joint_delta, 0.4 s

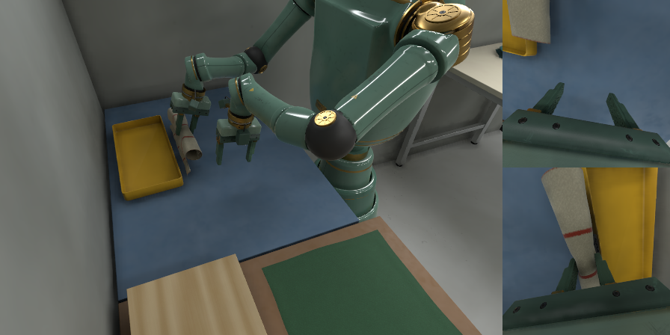R joints 40 14 -36 90 59 -114 -19, 553 -136 79, 33 3 -94, 94 2 34, 31. L joints 74 21 -92 100 89 -100 23, 446 49 82, 18 1 -98, -98 -1 -18, 80. Torso joints 360. Base. Camera 638 726 683, -25 -70 -67, -94 34 -1

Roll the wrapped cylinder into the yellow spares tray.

R603451481278453642384490 L500500500502500499502500 B500500500
